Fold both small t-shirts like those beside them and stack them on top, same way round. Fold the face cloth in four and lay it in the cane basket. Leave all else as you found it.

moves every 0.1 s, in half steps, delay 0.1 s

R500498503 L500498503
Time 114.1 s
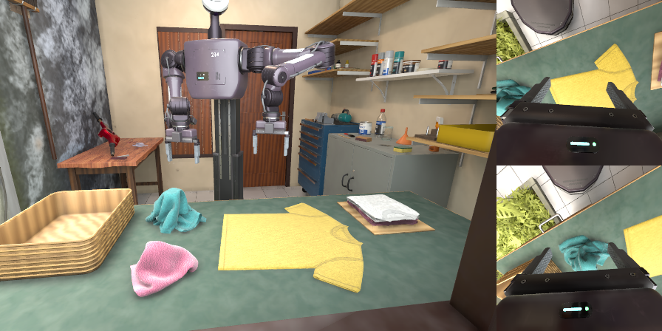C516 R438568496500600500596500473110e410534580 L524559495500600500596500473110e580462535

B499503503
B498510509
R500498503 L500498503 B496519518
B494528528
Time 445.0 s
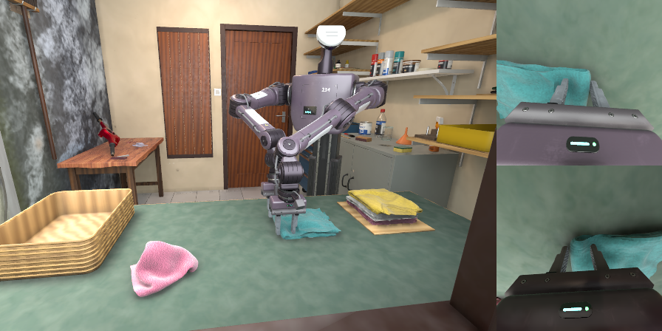C516 R530614469503598480599500514042e494514541 L534614440499600508401500487042e587519488

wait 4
R503504500500500500494 L507504507501500501494
R504504502 L508506506
R507504502500500500488 L511506506501498501490
R508504500 L514506506500498500488
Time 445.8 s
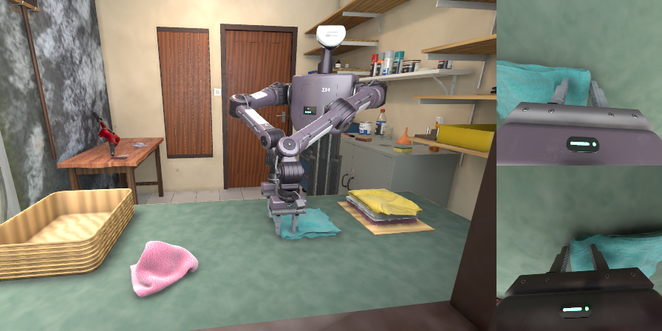C516 R531614469504598480599499514033e494515541 L534614440499600508401500487042e588518488

R507504502500502503490 L514506506500500500490
R506504503 L511504506501500501490
R504506502501500501493 L511506506501500501490
R507506502 L514506506500500500490
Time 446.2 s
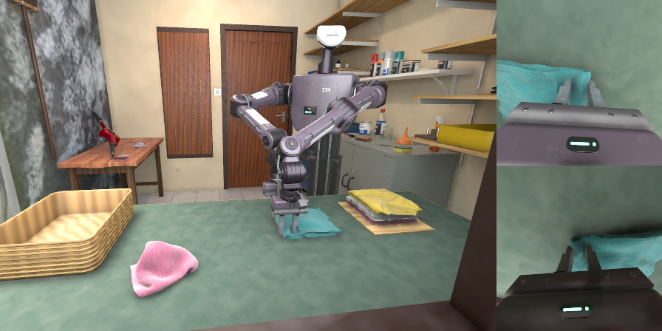C516 R532614469503598480599500513018e495515541 L536614440499600508401500487029e589517486

R507504502500500500493 L514506506501500499490
R510504502 L510504508501500501490
R508506503500500500495 L511504506501500501490
R510506502 L514504506500500500490
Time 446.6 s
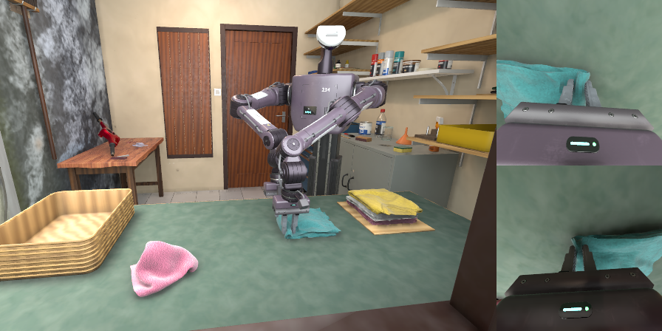C516 R533614469503598480599500513009e495515541 L537614441499600509401500486012e591516484

R511506503 L512504508500500500494
R511506503 L514506506501500501494
R511504503 L513504505500500500494
R511506503 L513504505501500499500
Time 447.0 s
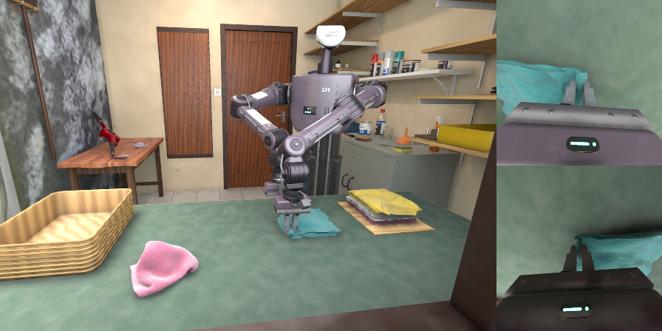C516 R534614469503598480599500513009e495515540 L538614441498600508401499487012e593515482

hold
L510506505
hold
hold
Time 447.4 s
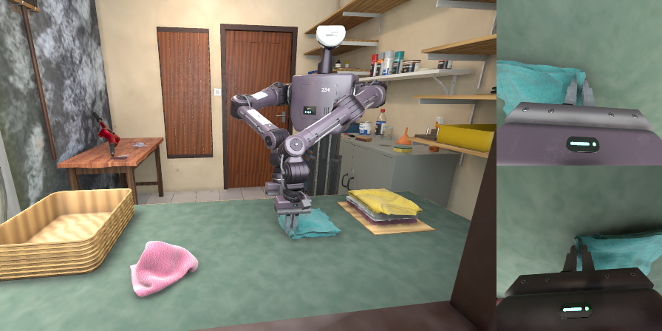C516 R534614469503598480599500513009e496515540 L538614441499600509401500487009e592515482

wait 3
R508496503 L513496505
R511484503 L514484506
R514468503 L518470505
R514454503 L520454507
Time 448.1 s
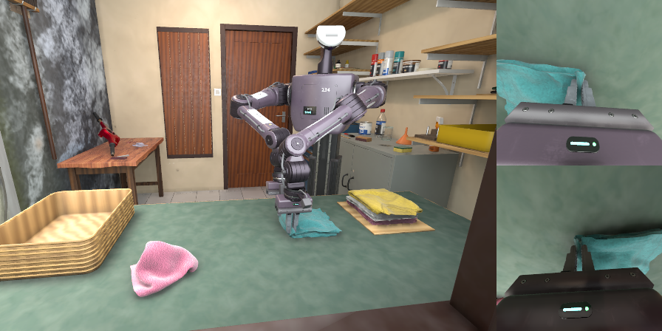C516 R535612470503598480599500513008e495514540 L539612441499600509401500487008e596511478

R518444505 L521442505
R521438505 L524438508
R524440505 L527436508
R528442504499500501500e508470490 L531438507499500501500
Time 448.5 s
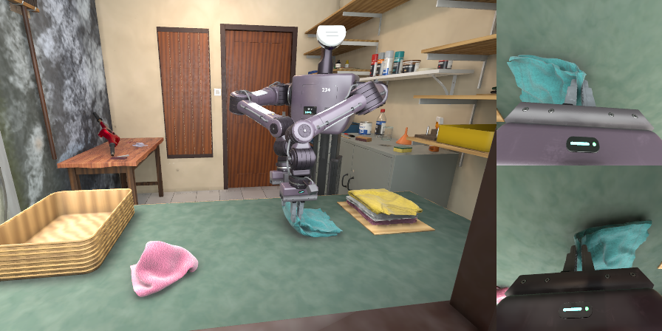C516 R540598470503598480599500513008e494508540 L544598442499600509401500487008e606501472

R534444507498498504500e510466488 L534442507499498501500
R535444509498496504500 L536444507499496501500
R535446509498496504500 L536446510498496504500
R532446506497496503500 L536444510498496504500
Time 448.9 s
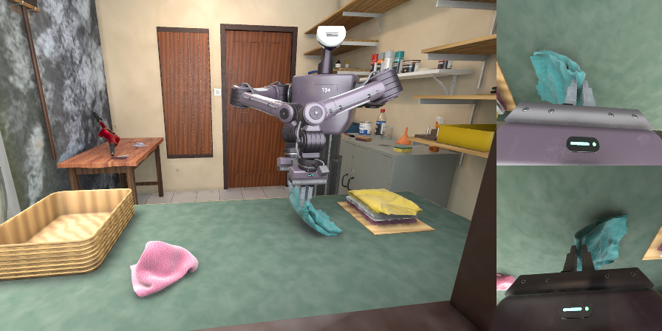C516 R546587471501598479599502515008e497501538 L551587443497600507401498485008e620492467

R527448508497496503500e512464492 L534444510497496503500
R518446508496494504500e512446495 L528442510496494504500
R507448507494488505500e506442503 L524442511494490505500
R497454506493484507500e499446511 L519446512493486507500e542466502
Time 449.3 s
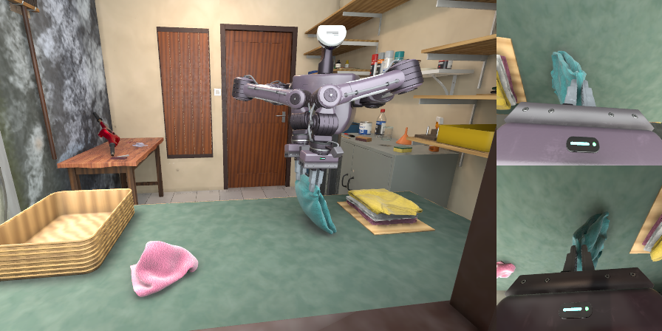C516 R552575472499597475598506520008e498491537 L558575444493600504402494480008e632486465

R491460505491482505500e492460515 L515452511491482505500e534460507
R490468507491480505500 L511460512491480505500
R487472504491480505500 L508468512493480507500
R489474502493480507500 L505470512493480507500
